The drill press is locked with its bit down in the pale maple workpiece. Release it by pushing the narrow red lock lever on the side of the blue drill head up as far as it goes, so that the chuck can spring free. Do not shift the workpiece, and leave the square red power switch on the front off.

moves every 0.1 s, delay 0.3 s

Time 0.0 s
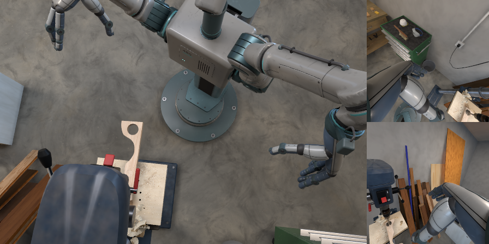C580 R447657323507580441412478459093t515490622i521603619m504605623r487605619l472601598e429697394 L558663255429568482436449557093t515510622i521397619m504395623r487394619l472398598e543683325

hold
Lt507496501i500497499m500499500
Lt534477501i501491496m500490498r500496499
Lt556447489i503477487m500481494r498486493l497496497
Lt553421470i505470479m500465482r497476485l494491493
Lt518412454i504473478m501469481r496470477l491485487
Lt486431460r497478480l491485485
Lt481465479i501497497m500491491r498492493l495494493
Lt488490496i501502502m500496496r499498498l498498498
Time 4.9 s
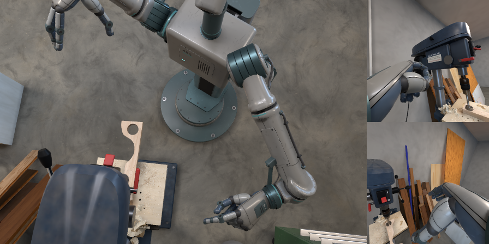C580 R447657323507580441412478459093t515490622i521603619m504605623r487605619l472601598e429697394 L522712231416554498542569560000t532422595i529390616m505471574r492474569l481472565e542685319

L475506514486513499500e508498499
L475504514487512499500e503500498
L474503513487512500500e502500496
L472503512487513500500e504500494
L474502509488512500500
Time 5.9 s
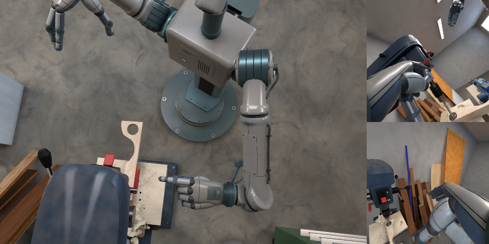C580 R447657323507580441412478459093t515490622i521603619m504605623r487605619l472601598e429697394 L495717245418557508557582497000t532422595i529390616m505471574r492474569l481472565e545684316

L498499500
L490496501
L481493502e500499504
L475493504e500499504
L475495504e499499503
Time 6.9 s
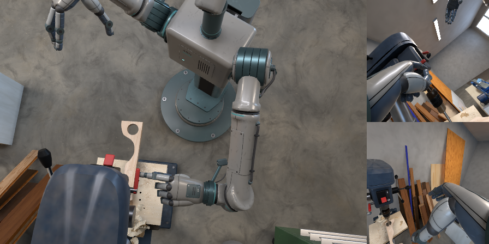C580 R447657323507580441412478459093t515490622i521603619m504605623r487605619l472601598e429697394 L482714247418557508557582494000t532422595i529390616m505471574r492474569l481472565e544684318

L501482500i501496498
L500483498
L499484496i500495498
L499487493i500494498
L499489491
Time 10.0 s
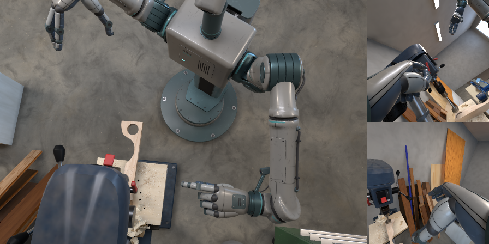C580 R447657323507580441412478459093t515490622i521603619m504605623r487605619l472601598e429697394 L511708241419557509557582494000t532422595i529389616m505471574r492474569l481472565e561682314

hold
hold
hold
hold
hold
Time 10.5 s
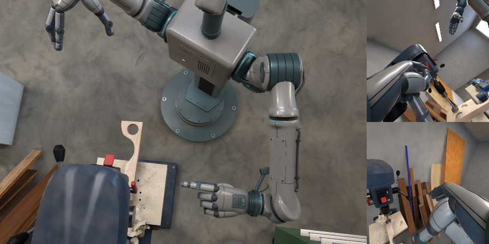C580 R447657323507580441412478459093t515490622i521603619m504605623r487605619l472601598e429697394 L511708241419557509557582494000t532422595i529389616m505471574r492474569l481472565e561682314

hold
hold
hold
hold
hold
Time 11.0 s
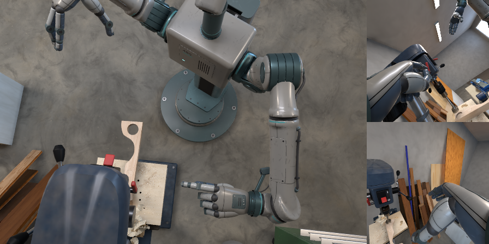C580 R447657323507580441412478459093t515490622i521603619m504605623r487605619l472601598e429697394 L511708241419557509557582494000t532422595i529389616m505471574r492474569l481472565e561682314

done
